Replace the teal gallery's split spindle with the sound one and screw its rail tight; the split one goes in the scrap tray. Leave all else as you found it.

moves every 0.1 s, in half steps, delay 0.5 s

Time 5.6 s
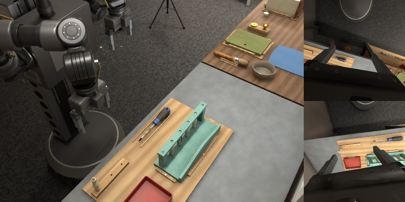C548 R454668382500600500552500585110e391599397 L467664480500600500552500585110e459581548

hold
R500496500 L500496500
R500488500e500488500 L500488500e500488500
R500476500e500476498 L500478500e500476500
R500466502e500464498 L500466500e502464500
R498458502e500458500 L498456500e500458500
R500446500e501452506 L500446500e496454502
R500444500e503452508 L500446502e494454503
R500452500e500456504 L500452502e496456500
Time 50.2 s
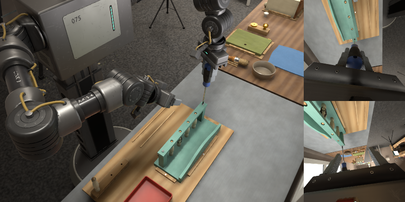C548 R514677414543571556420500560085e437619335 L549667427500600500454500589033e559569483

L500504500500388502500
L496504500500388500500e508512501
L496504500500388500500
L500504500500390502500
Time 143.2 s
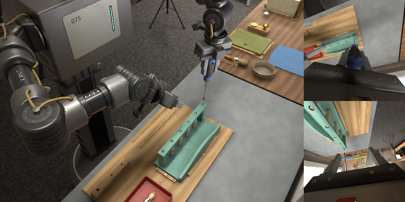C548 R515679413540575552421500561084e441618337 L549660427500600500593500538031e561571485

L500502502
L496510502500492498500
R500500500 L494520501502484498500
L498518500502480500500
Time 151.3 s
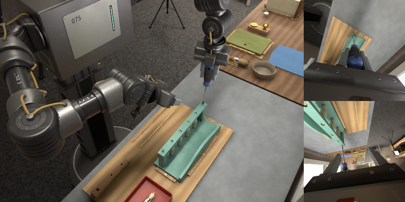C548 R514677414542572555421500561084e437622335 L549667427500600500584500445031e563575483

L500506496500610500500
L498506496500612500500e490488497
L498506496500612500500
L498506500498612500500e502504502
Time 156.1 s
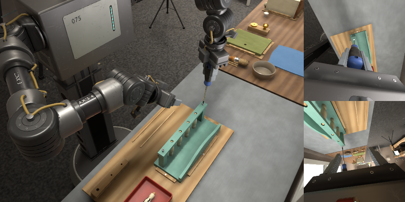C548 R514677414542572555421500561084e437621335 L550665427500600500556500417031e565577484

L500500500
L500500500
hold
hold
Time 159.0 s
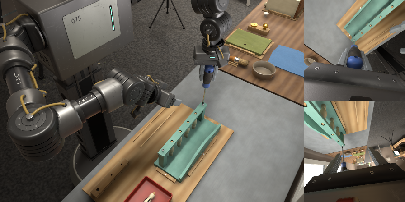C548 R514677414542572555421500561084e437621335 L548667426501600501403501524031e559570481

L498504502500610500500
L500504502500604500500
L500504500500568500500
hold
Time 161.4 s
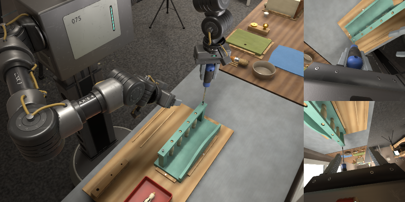C548 R514677414542572555421500561084e437622335 L549666426500600500401500484031e562574482

L502500502500390500500e502502502
L500500504500392500500e496490500
L500498504500390500500
L498498502500390500500e502502502
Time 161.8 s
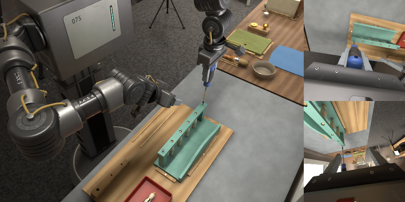C548 R514677414542572555421500561084e437621335 L549666426500600500443500418031e564577483

L498500502500390500500
L498500502500392500500e498496502
L498500502500392500500e494490503
L496498502500398500500
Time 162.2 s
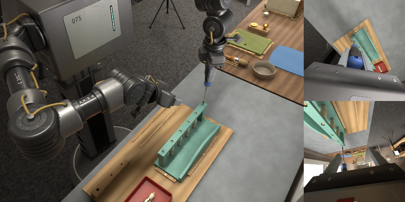C548 R514677414542572555421500561084e437621335 L550666427500600500519500402031e564577483

L496498500500434500500
L498500500500474500500
hold
hold
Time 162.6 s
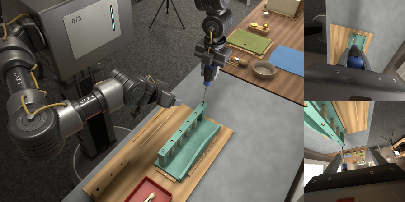C548 R514677414542572555421500561084e437622335 L550666427500600500584500446031e565578484

L500500502
L500502502
L500508502
L500514502500506500500
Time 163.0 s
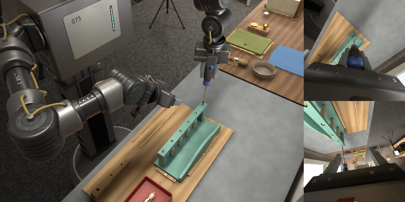C548 R514677414542572555421500561084e437622335 L549666427500600500598500482031e565578483

L502510500500544500500e498496498
L502506500500584500500e494488499
L504506500500604500500
L504506498500610500500
L502504496502612500500e491490493
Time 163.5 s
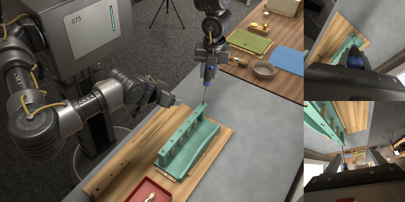C548 R514677414542572555421500561084e437622335 L549667427500600500598500482031e565578484

L504504498500612500500
L502504496500610500500e491488495
L498504496500610498500
L498504496500612498500
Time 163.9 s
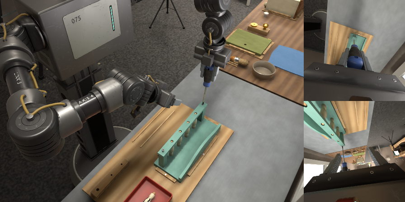C548 R514677414542572555421500561084e437622335 L550667427500600500571500430031e564577484

L500504496500612500500e489488493
L500504496500610500500
L498504496500612500500
L498504496500612500500
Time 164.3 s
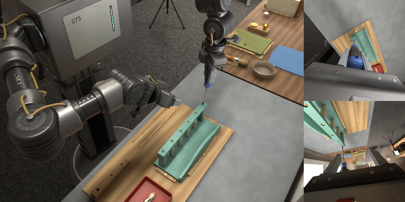C548 R514677414542572555421500561084e437622335 L550667427500600500509500400031e563575483

L498504500498612500500e502504500
L496504500498612500500
L496504502498612500500
L496504500500610500500
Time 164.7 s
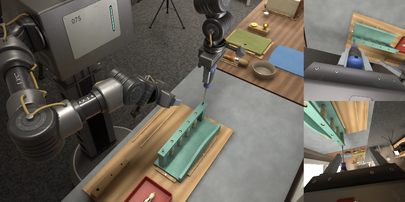C548 R514677414542572555421500561084e437622335 L549667426500600501435501424031e560572481

L500504500500610502500e506508501
L500504502500610502500
L500504502500610502500
L498504502500612500500
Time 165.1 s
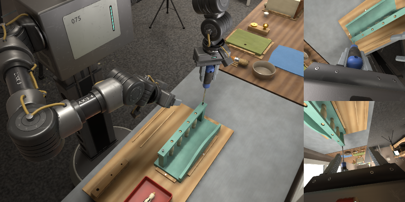C548 R514677414542572555421500561084e437621335 L548668426501600500400501505031e559571481

L498504502500612500500e504506502
L498504502500612500500
L502504502500604502500
L502504502500566502500
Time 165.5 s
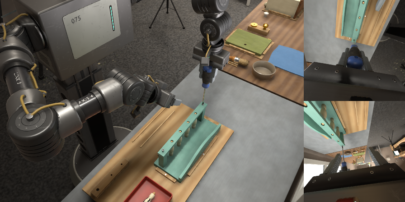C548 R514677414542572555421500561084e437621335 L548668426500600500434500575031e560571481

L498504500500526500500
hold
hold
L500496500
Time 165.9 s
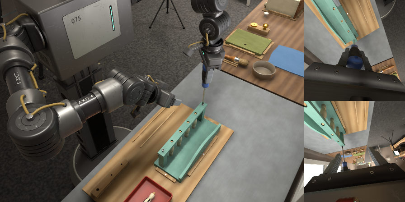C548 R514677414542572555421500561084e437621335 L548668427501600500507500600031e560570482

L502488500500494502500
L502488500498456502500
L498494500498416500500
L498498496500396500500
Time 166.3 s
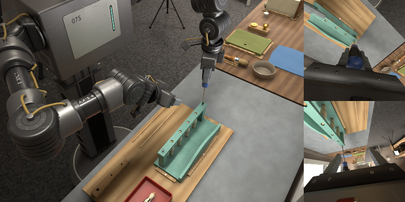C548 R514677414542572555421500561084e437621335 L548668427501600500527499596031e559570481

L499498494500390500500
L502500496500390500500e506510497
L502500496500390500500
L502500498500392500500
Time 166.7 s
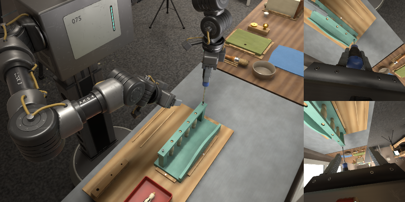C548 R514677414542572555421500561084e437621335 L548666427500600500514500599031e560570483

L502500498500392500500
L502500498500390498500e506510499
L502498498500390498500
L504500500500390500500
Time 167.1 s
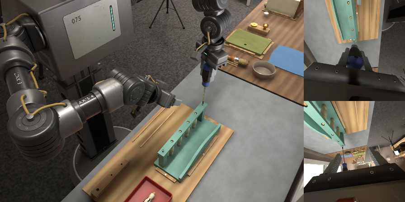C548 R514677414542572555421500561084e437621335 L548666426500600500440500580031e561573482

L502500502498392500500e507510505
L504500502500390500500
L504498502500390500500
L502498502500390500500e498494502
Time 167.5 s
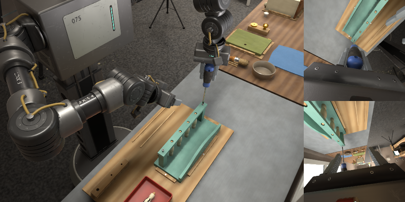C548 R514677414542572555421500561084e437621335 L549666426500600500401500514031e563576482

L498500504500390498500e497488504
L498498504500390498500
L500498504500390500500e507508505
L500500504500390500500e500496504
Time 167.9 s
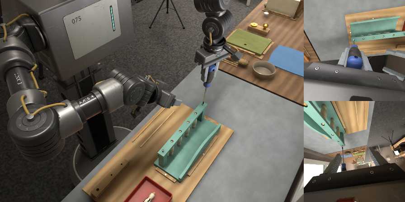C548 R514677414542572555421500561084e437622335 L549666426500600500421500439031e564578482

L500502504500390500500e497490504
L500500502500392500500
L497498504498390500500e505506505
L497498504498390500500
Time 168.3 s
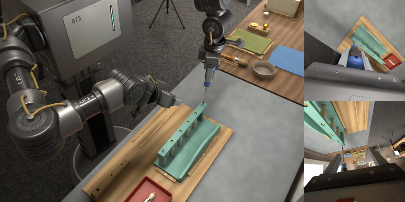C548 R514677414542572555421500561084e437621335 L549666426501600500490500401031e564578483

L497500504500398500500e496490502
L500500502500434502500
L498498500500474500500
hold
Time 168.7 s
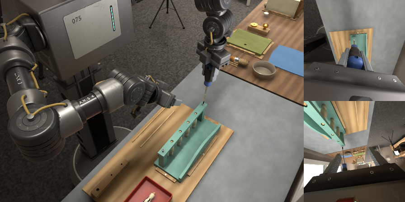C548 R514677414542572555421500561084e437621335 L550666427500600500571500430031e565578484

hold
L500500500
L500502500
L500510500
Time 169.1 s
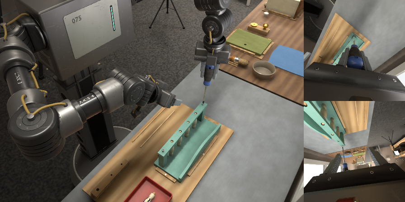C548 R514677414542572555421500561084e437621335 L549666428500600500598500480031e564577484

L500514500500506500500e500502496
L500510500500544500500e496496497
L502506500500584500500e494492497
L504506498500606500500
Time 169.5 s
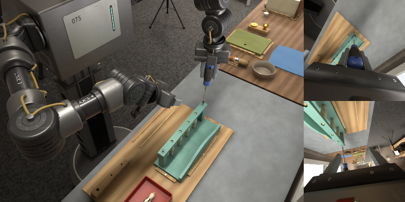C548 R514677414542572555421500561084e437621335 L549666428500600500598500482031e565577484

L502506496502610500500
L501506494502612500500e491490493
L502506496500612500500
L502506496500610500500
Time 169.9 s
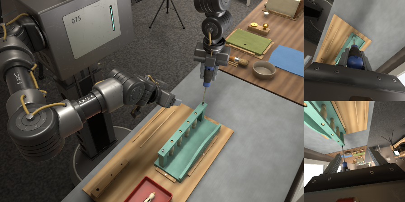C548 R514677414542572555421500561084e437622335 L549668427501600500589499454031e564576483

L500506496500610500500e491488495
L500506496500610500500
L500504498498610500500
L500504498498610500500
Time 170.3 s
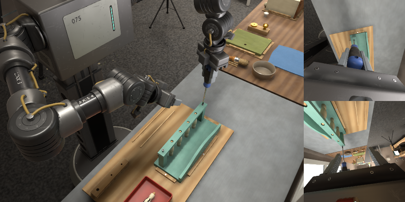C548 R514677414542572555421500561084e437622335 L550668427500600501537501407031e562575482

L498506496500612500500e502504498
L498504496500612500500
L496504497500612500500
L500504500498612502500
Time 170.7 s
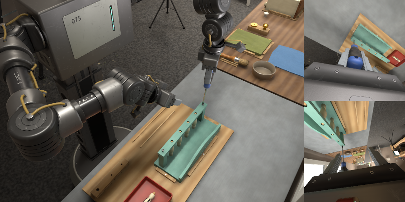C548 R514677414542572555421500561084e437622335 L549668426501600501451501413031e560572481

L498504500498610502500e506506503
L496504502498610500500
L496504502498612500500
L498504500500612502500
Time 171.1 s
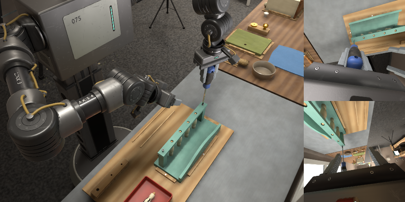C548 R514677414542572555421500561084e437622335 L549668426501600501403501475031e559571480

L500504502500612502500e504508502
L498504502500610500500
L498504502500610500500
L502504502500610502500
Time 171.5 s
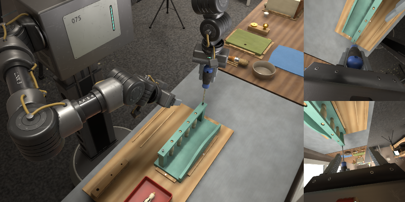C548 R514677414542572555421500561084e437621335 L548668426501600500410501543031e560571481

L502504502500606502500
L500504502500566500500
L500504500500526500500
hold
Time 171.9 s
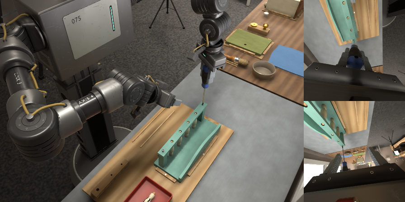C548 R514677414542572555421500561084e437622335 L548668427501600501477500597031e559570481

hold
L502504500
L506504497
L508504497
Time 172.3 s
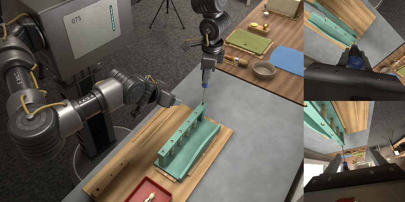C548 R514677414542572555421500561084e437622335 L548668427501600501527499596031e559569481

L508504497
hold
L504504502498500498500
hold
hold
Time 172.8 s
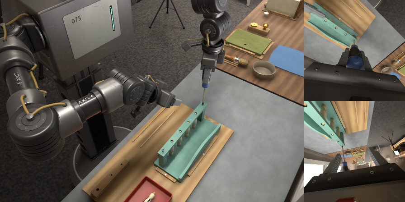C548 R514677414542572555421500561084e437622335 L548668427500600501527499596031e559570481

L502504500
hold
hold
L502496500
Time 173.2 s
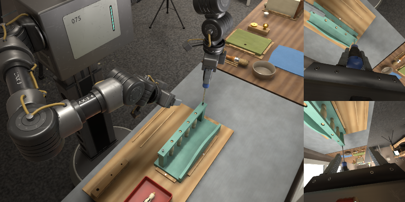C548 R514677414542572555421500561084e437621335 L549668427500600501527499596031e559570481

L502488500500492498500
L500488498500454498500
L500494498500414500500
L498498500498394500500
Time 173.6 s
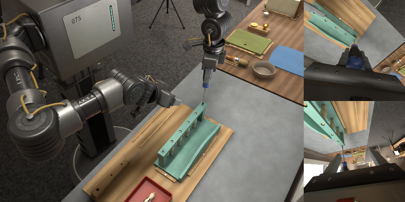C548 R514677414542572555421500561084e437622335 L549668427500600500527500596031e559570482

L500500502498392500500e508510503
L500500498500390500500
L500500498500388500500
L500500498500388500500
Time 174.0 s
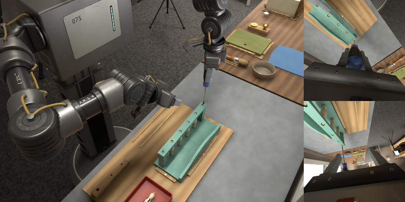C548 R514677414542572555421500561084e437622335 L549666427501600501505499600031e559569482

L502500498500390500500e506510503
L500500502498390500500
L502498500500390500500
L500498500500388500500
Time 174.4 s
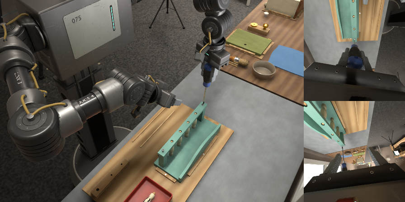C548 R514677414542572555421500561084e437621335 L549666426500600500432500573031e561572482

L500500500500390500500e506508499
L502500500500390500500
L502500500500390500500
L498500500500388498500
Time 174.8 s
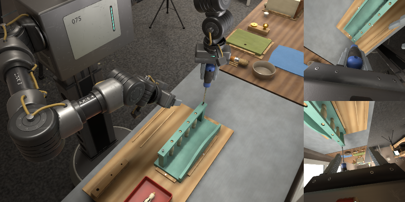C548 R514677414542572555421500561084e437622335 L549666426500600500400500491031e563576483

L498500502500396498500e504508502
L500498502500436500500
L500498500500476500500
hold
